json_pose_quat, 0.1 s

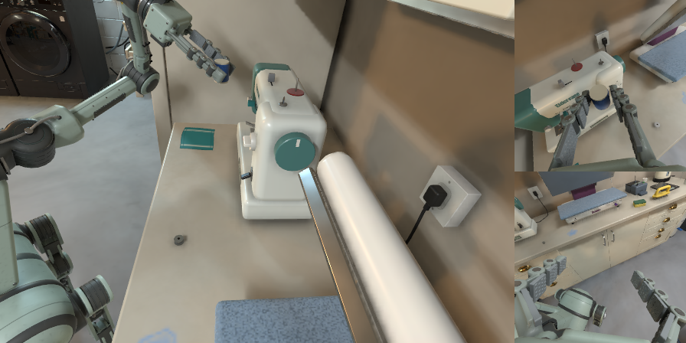R 260 -265 276, 74 38 -56, 23 -92 -32, 116. L 393 518 329, 78 31 -54, 37 -93 0, 39. Camera 822 91 525, -47 65 -60, 77 64 9
{"right": {"position": [0.260, -0.265, 0.276], "rotation": [0.199, -0.882, -0.035, -0.427], "gripper": 0.116}, "left": {"position": [0.393, 0.518, 0.329], "rotation": [0.087, -0.862, -0.165, -0.472], "gripper": 0.039}}

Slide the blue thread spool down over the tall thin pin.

{"left": {"position": [0.404, 0.535, 0.347], "rotation": [0.104, -0.855, -0.187, -0.473], "gripper": 0.024}}
